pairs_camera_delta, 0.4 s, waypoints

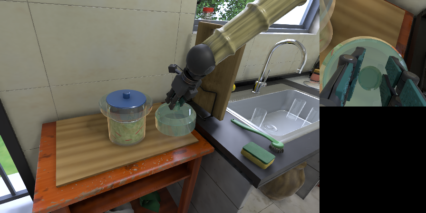R 61 -22 691, -25 48 84, 86 -28 42, 33. Camera 463, 7 -87 -50

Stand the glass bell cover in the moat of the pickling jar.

position x=-15 y=-128 z=-79 rotation rx=-1.4 ry=+3.0 rz=-15.7 grip=-33
